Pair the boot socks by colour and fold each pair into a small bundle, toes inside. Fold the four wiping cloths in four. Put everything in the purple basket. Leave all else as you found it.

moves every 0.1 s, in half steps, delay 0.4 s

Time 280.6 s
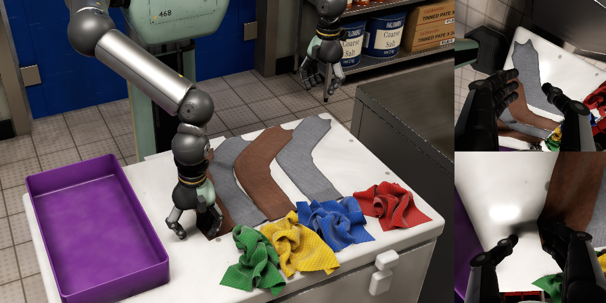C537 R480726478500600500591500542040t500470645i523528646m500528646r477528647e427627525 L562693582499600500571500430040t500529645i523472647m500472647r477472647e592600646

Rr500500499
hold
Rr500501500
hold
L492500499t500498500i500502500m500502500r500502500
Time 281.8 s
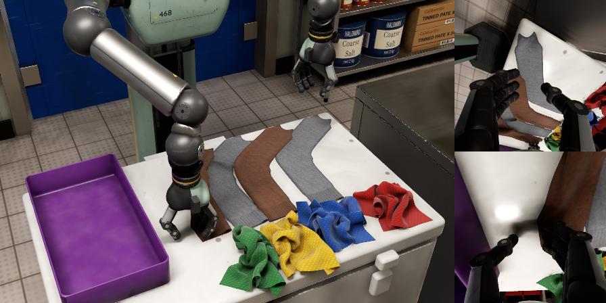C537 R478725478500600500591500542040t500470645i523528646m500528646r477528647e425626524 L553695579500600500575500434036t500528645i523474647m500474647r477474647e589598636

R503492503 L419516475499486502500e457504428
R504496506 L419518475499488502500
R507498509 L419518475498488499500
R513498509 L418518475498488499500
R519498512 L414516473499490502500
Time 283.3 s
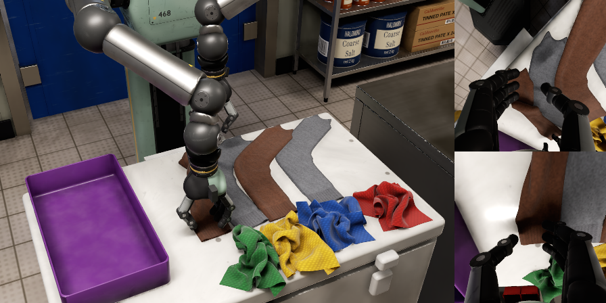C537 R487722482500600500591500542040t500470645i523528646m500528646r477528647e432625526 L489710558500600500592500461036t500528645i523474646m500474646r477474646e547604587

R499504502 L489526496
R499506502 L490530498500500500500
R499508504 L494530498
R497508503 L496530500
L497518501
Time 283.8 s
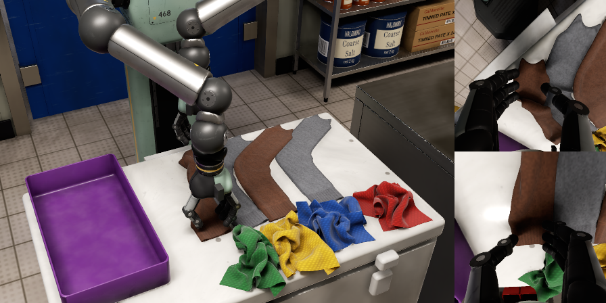C537 R490722484500600500591500542040t500470645i523528646m500528646r477528647e434626527 L479717554500600500595500468036t500528645i523474646m500474646r477474646e539610581

hold
hold
hold
L501498503
hold
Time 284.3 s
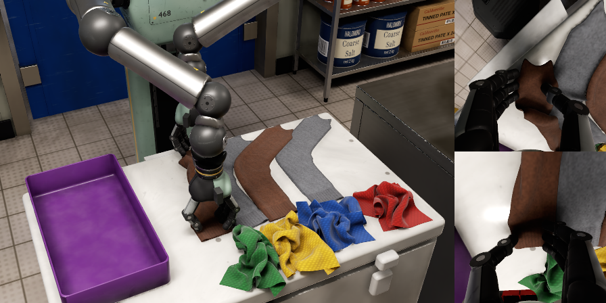C537 R490724483500600500591500542040t500470645i523528646m500528646r477528647e434627526 L477724553500600500595500468036t500528645i523474646m500474646r477474646e536616579

L503498503
hold
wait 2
R499502502 L501502503t500498500i500503500m500503500r500503500
R499504502 L501504503t500497500i500501500m500501500r500501500
R499504504 L504504501t500489497i500505499m500505499r500505499
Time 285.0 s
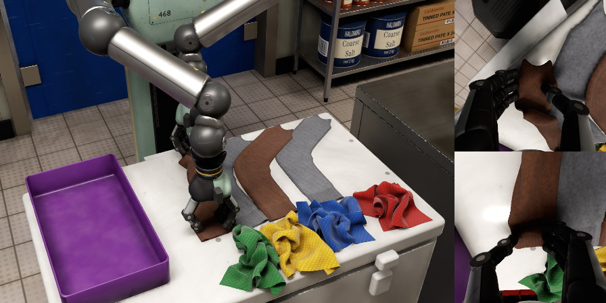C537 R489724483500600500591500542040t500470645i523528646m500528646r477528647e434627526 L477724554500600500595500468036t500528645i523474646m500474646r477474646e536616579

R499502504 L504502501t500499500i500501500m500501500r500501500
Lt500496499i500503500m500503500r500503500
L501500503t500492498i500505499m500505499r500505499
Lt500490497i500506499m500506499r500506499
Lt500494498i500504499m500504499r500504499
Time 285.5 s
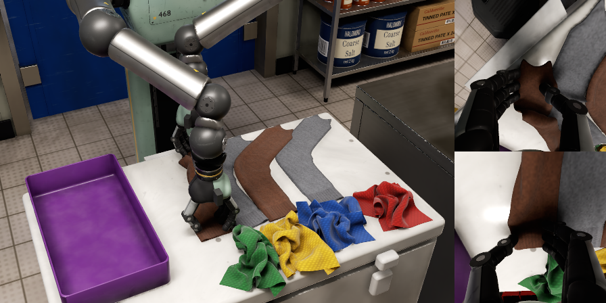C537 R489725483500600500591500542040t500470645i523528646m500528646r477528647e434628526 L478725553500600500595500468028t500522644i523476646m500476646r477476646e536616579

Lt500508502i500496501m500496501r500496501
Lt500510503
R501500503 L499500502
R500498504 L501498503
hold
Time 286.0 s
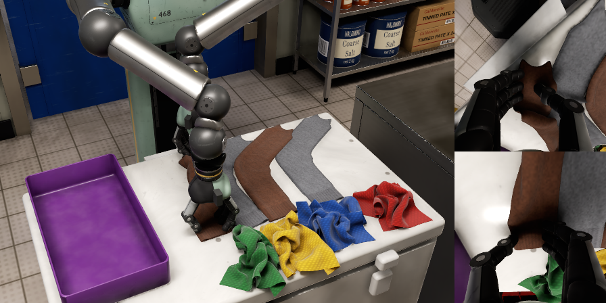C537 R489726483500600500591500542040t500470645i523528646m500528646r477528647e434628526 L478725553500600500595500468016t500515642i523482645m500482645r477482645e536617579

hold
R499498502
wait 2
R500500504 L499502502
R500502504
R499504504 L501504503
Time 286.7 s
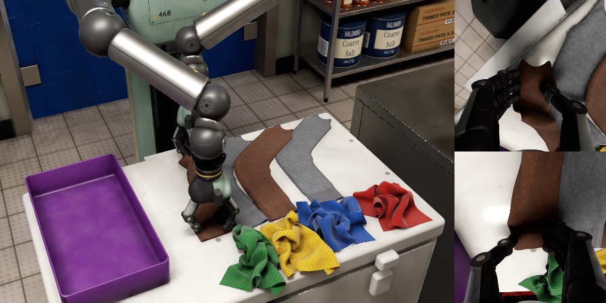C537 R489725483500600500591500542040t500470645i523528646m500528646r477528647e434628526 L478725553500600500595500468030t500524644i523477646m500477646r477477646e537617579

R499504502 L501504503
R499504504 L501504503
R499504504 L501504503
hold
Rt500502500i500498500m500498500r500498500 Lt500499501i500501501m500501501r500501501
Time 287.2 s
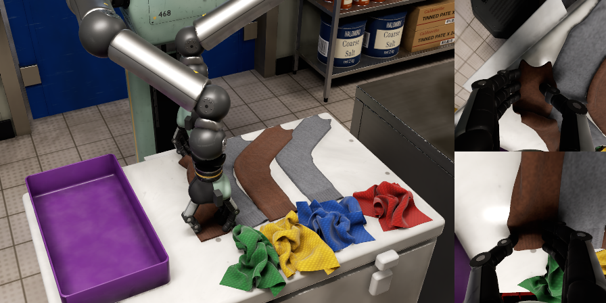C537 R489726483500600500591500542040t500470645i523528646m500528646r477528647e434628526 L478726553500600500595500468030t500524644i523477646m500477646r477477646e536617579

R499506504t500505500 Lt500496499i500502500m500501500r500501500
Rt500512497i500494499m500494499r500494499 Lt500490497i500505499m500505499r500505499
Rt500517495i500491498m500491498r500490498 Lt500485495i500508498m500508498r500508498
R497504501t500518494i500489498m500489498r500489498 Lt500486495i500508498m500508498r500508498
Rt500512496 Lt500490497m500506499r500506499
R499502504t500504500i500496500m500496500r500496500 Lt500497500i500503500m500503500r500503500
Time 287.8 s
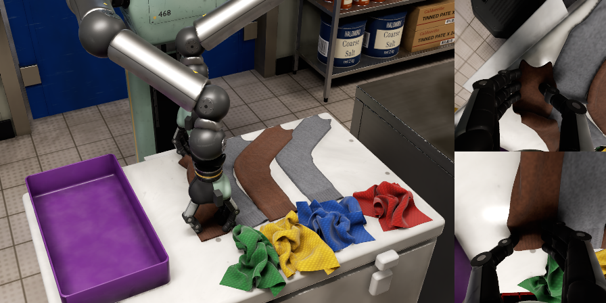C537 R490726483501600500591500542036t500472645i523527646m500526646r477527646e433629526 L478726553500600500595500468028t500523644i523478647m500478646r477478646e537617579

Rt500498502 L500502504t500502502i500500501m500500501r500500501
R499502504t500495503i500500501m500500501r500500501 Lt500505503
R499504504t500495503i500501501m500501501 L501502503t500505503m500498502r500498502
Rt500495503r500501502 Lt500504502
Rt500496502i500502501m500502501 Lt500503502i500498501
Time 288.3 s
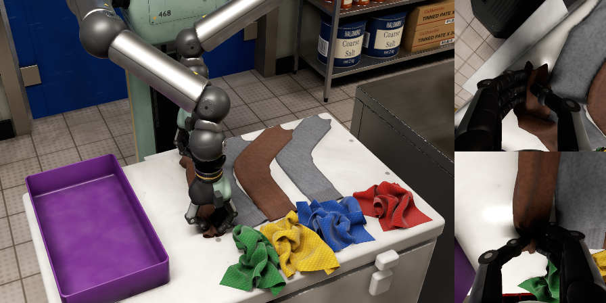C537 R489727483500600500591500542008t500489640i523516644m500515644r477516644e434629526 L478727553500600500595500468005t500509640i523486645m500486644r477486644e536618578

Rr500502501 Lt500503501
R499506504t500496501i500503501m500503501r500503501 Lt500504501i500498501m500497501r500497501
Rt500494501i500505501m500505501r500506501 Lt500506501i500497501m500496501r500496501
Rt500493501i500506501m500506501r500507501 Lt500506502i500496501m500495502r500495502
R499504504t500493501m500506501 Lt500506502i500496501r500495502
Rt500494501i500505501m500505501r500506501 L499504502i500496501m500495502r500495502
Rt500498501i500502501m500502501r500503501 Li500498501m500496502
Rt500505499i500498500m500498500r500499500 L499504502
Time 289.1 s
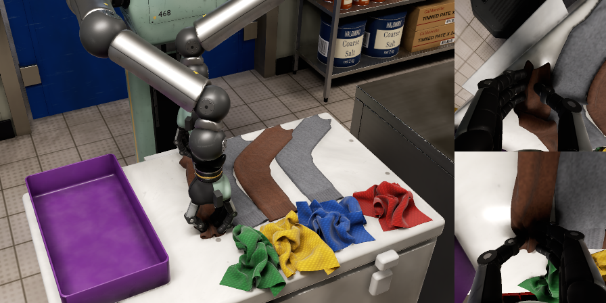C537 R489726483500600500591500542017t500482644i523517645m500517645r477516645e434629526 L478727553500600500595500468012t500515644i523485646m500486645r477486645e537618578

Rt500512497i500494499m500494499r500495499 L501502503
Rt500518493i500491497m500491497r500491498 Lm500496501
R499504504t500520491i500489497m500489497r500489497 Lt500499500i500502500m500500501r500500501
Rt500514494 Lt500495498i500503499m500502499r500502499
R499502504t500505499i500496500m500496500r500496500 Lt500489496i500506498m500506498r500505498
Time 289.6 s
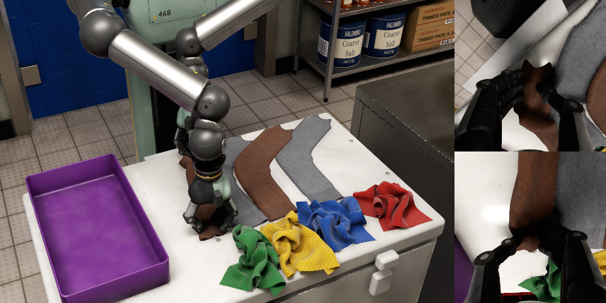C537 R489726483500600500591500542025t500478644i523521646m500521646r477520646e434629526 L478726553500600500595500468018t500519645i523482647m500484646r477483646e536617579

R499502504t500499502i500500501m500497500r500500501 Lt500485494i500508497m500508497r500508497
Rt500496503i500502502m500499501r500502502 Lt500489496i500506498r500506498
R499504504t500495504i500503502r500503502 Lt500494498m500504499
Rt500494503m500500501r500503502 L499502502t500500501i500501501m500501501r500501501
Rt500495503m500501501r500503502 Lt500502502i500499501m500500501r500499501
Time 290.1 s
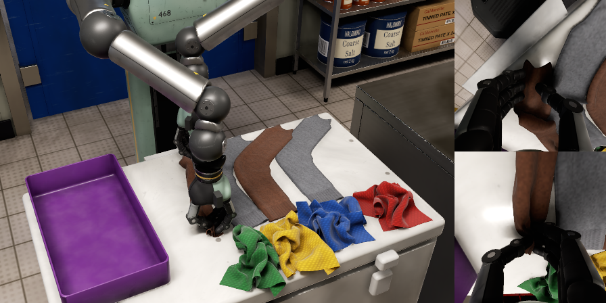C537 R489727483500600500591500542000t500495638i523510643m500513644r477509643e434629526 L478726553500600500595500468014t500516644i523484646m500485646r477484646e537617579

Rt500496502i500503501 L499502502t500504502i500498501m500499501
Rt500497502 L501504503t500504502i500498501m500499501r500498501
Rt500497501m500501501 Lr500497502
Rt500497501i500502501 Lt500503502i500498501m500498502
R500504504r500503501
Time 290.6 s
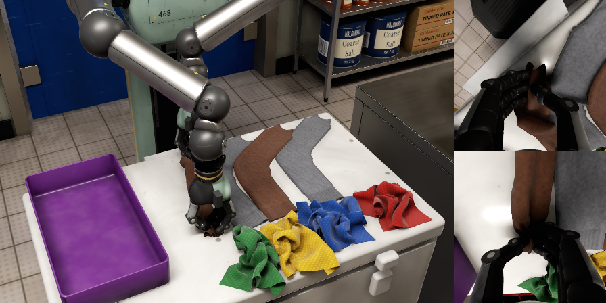C537 R489727483500600500591500542005t500489642i523511645m500513645r477511645e434629526 L478727553500600500595500468001t500509642i523490645m500490645r477490644e536618578

Rt500497501i500502501m500502501 Lt500503501i500498501m500497501
Rt500496501i500502501r500503501 L501504503t500503501i500498501m500497501
Rt500497502m500502502r500503502 Lt500500501i500500501m500499501r500499501
Rt500496502i500503502m500503502r500504502 L501502503t500496499i500501500m500501500r500501500
Rt500501500i500501501m500501501r500502501 Lt500495498i500502499m500502500
R499504504t500505499i500498500m500499500r500499500 Lt500496499
Lt500499500i500501500m500500501
Rt500507498i500497499m500497499r500497500 L502504501t500498500m500501500
Rt500510496i500495498m500494498r500495499 Lt500494498i500503500m500503500r500503500
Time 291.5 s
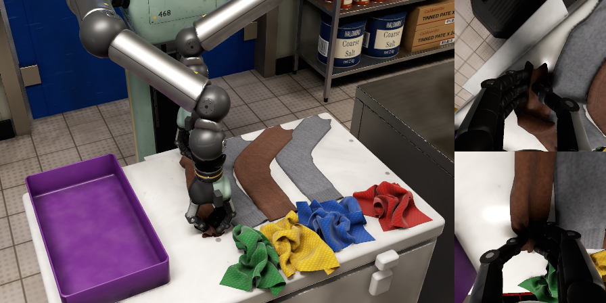C537 R489726483500600500591500542010t500485644i523513646m500513646r477513646e434629526 L478727553500600500595500468003t500510643i523489646m500490645r477490645e537618578

Rt500513494i500493498m500492498r500493498 L501502503t500490496i500505499m500506499r500505499
Rt500514493i500492497m500491497r500492497 Lt500486493i500507497m500508497r500507497
R499504502t500512494i500494498r500494498 Lt500487494i500506498r500505498
Rt500510495m500491497r500497499 L499504502t500489495i500503499m500508498r500503499
Rt500514493i500495499m500488496r500496499 Lt500485492i500503499m500511497r500503499
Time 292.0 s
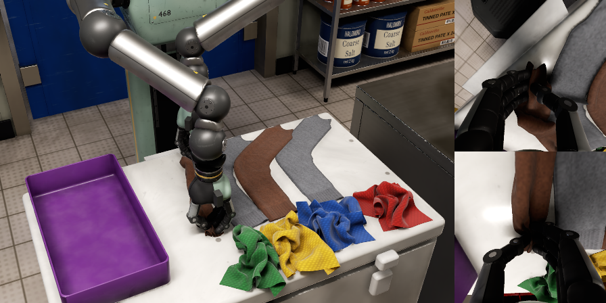C537 R489726483500600500591500542000t500493642i523508645m500511645r477508645e434629526 L478727553500600500595500468000t500508643i523492645m500490646r477492645e537618578

Rt500521487i500492497m500484494r500492497 Lt500477486i500508497m500516494r500508497
Ri500492497m500483494 Lt500476485m500517494
Rt500521486 Li500507497m500517493
Rt500521486i500496498m500481493r500496498 Lt500476485m500519493r500504498
L501504503
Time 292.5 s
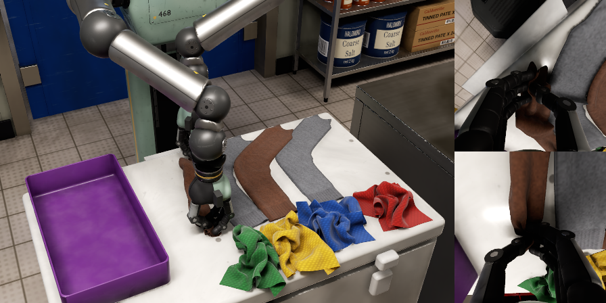C537 R489726483500600500591500542000t500495642i523502643m500512646r477502643e434629526 L478727553500600500595500468000t500507643i523497643m500490646r477498643e536618578

L501502503
Li500502499
Lm500522492r500502500
Lt500485490i500502500m500521492
Rt500520487 Lr500502500
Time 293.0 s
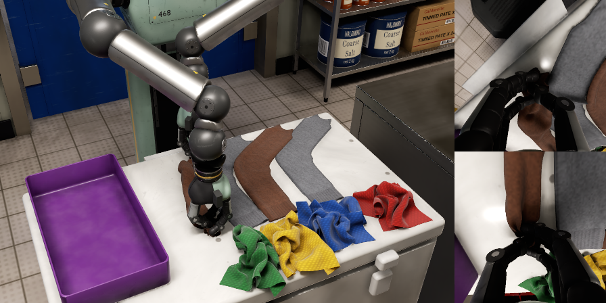C537 R489726483500600500591500542000t500497641i523496640m500513646r477496640e434629526 L478726553500600500595500468000t500503642i523504641m500488647r477504640e537618578

hold
Lt500485490m500522491r500502499
Li500501500
hold
Lt500484490
Li500501499
Rt500520487 Lr500501500
